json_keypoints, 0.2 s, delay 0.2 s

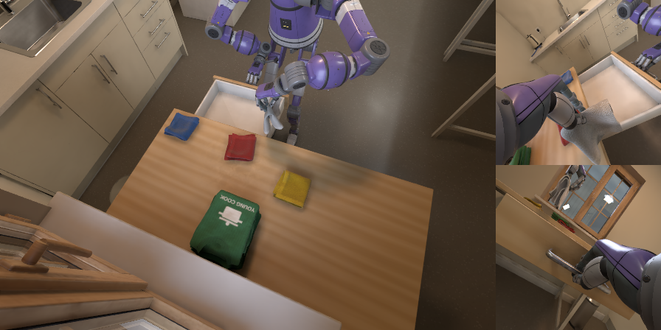R 202 -117 727, 63 0 -78, 78 -1 63, 0, tips 15 45 123, 22 53 125, 5 50 124, -12 56 120. L 494 83 1004, 0 0 -100, -7 100 0, 3, tips 15 -32 125, 22 -51 126, 3 -49 126, -12 -47 121. Base. Camera 1107 332 1816, -37 -24 -90, -39 92 -8
{"right": {"points": [126.7, -117.1, 819.7, 194.6, -117.0, 720.3, 210.1, -117.2, 732.9], "thumb": [15.4, 44.9, 122.7], "index": [21.5, 52.7, 124.9], "middle": [4.6, 49.7, 124.2], "ring": [-12.3, 56.1, 119.8]}, "left": {"points": [494.2, 82.8, 1124.1, 493.7, 94.2, 1004.0, 495.2, 71.2, 1004.1], "thumb": [15.0, -32.3, 124.6], "index": [21.7, -51.3, 126.0], "middle": [2.8, -49.4, 126.4], "ring": [-12.5, -47.0, 121.3]}, "base": [0.0, 0.0, 0.000]}

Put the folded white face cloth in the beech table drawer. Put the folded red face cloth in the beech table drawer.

{"right": {"points": [121.2, -117.8, 821.7, 188.9, -117.9, 722.1, 204.4, -118.1, 734.7], "thumb": [19.5, 78.0, 103.4], "index": [18.5, 23.7, 108.9], "middle": [4.8, 43.9, 121.1], "ring": [-11.6, 49.2, 116.4]}, "left": {"points": [493.7, 82.8, 1124.1, 493.2, 92.7, 1004.0, 494.5, 72.7, 1004.1], "thumb": [22.1, -78.8, 98.6], "index": [17.4, -21.4, 109.4], "middle": [6.0, -33.2, 116.7], "ring": [-12.4, -46.8, 121.3]}, "base": [0.2, -0.2, 0.000]}
